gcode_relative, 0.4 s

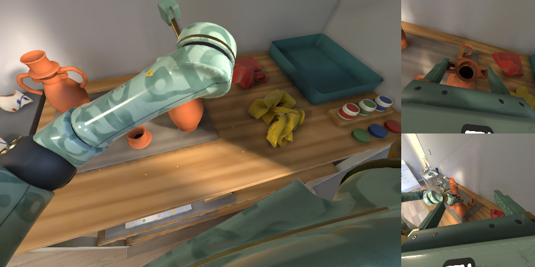R 303 -423 510, 76 59 -26, 64 -76 13, 110. L 498 -151 235, 81 -14 -58, -17 -99 0, 84. Base. Camera 158 -32 490, 49 -25 -84, -45 -89 0

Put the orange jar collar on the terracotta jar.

T2 G91 G1 X0.7 Y-0.2 Z-20.7 A0.0 B0.0 C0.0 S73.9
